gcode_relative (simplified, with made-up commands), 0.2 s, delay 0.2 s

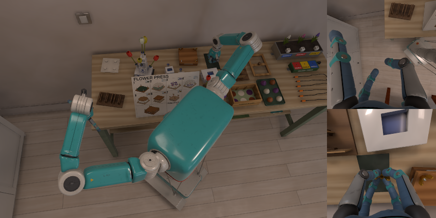R 242 -664 68, -2 1 -100, 100 -3 -2, 9, tips 0 -11 123, 11 0 123, 0 12 123, -11 0 122. L 423 298 411, 33 0 -94, -1 -100 0, 24, tips 0 19 123, 94 0 110, 0 -18 123, -96 0 108. Base. Camera -118 429 1390, 26 -37 -89, -77 -64 4

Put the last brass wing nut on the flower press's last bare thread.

T1 G91 G1 X21.6 Y16.8 Z6.2 A0.3 B-0.3 C20.1 S0.0
T2 G91 G1 X0.0 Y0.0 Z0.0 A0.0 B0.0 C0.0 S23.7
